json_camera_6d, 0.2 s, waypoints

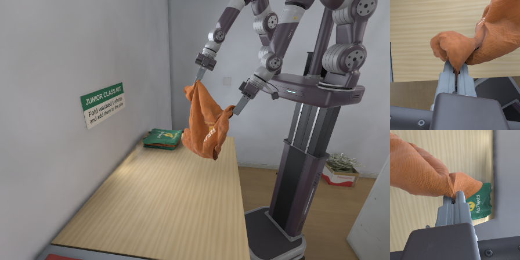R 12 -244 937, -41 88 23, -91 -39 -11, 3. L 174 -78 782, -51 79 34, 35 -17 92, 6. Base. Camera 647, 2 -91 -40
{"right": {"position": [0.012, -0.244, 0.937], "rotation": [0.003, 0.257, -0.966, -0.914, -0.392, -0.107], "gripper": 0.003}, "left": {"position": [0.174, -0.078, 0.782], "rotation": [-0.787, -0.586, 0.193, 0.349, -0.166, 0.922], "gripper": 0.006}, "base": [0.000, 0.000, 0.000]}

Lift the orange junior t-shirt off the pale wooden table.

{"right": {"position": [-0.008, -0.255, 0.928], "rotation": [0.018, 0.244, -0.970, -0.893, -0.433, -0.125], "gripper": 0.001}, "left": {"position": [0.152, -0.046, 0.829], "rotation": [-0.736, -0.668, 0.109, 0.317, -0.197, 0.928], "gripper": 0.005}, "base": [0.000, 0.000, 0.001]}
